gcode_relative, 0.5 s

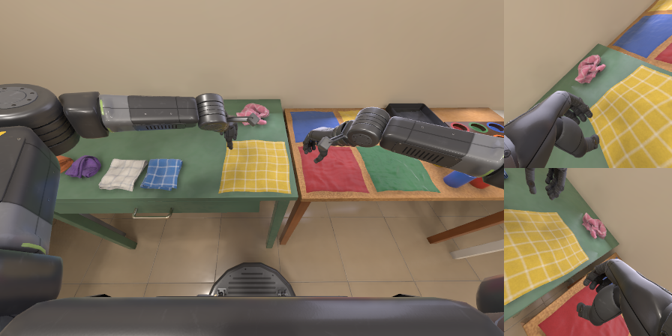R 485 -214 950, -1 0 -100, 90 43 0, 33, tips 15 23 124, 21 71 126, 4 72 125, -13 72 122, -28 74 109. L 536 71 966, 0 0 -100, -99 11 0, 33, tips 15 -23 124, 21 -71 125, 4 -72 125, -13 -72 122, -28 -74 109. Base. Head 0 52. Camera 75 -2 1417, 60 0 -80, 0 -100 0

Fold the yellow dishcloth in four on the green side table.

T1 G91 G1 X18.7 Y54.8 Z-12.0 A0.0 B0.0 C-12.3 S33.8
T2 G91 G1 X-10.1 Y11.4 Z-26.4 A0.0 B0.0 C0.0 S33.7
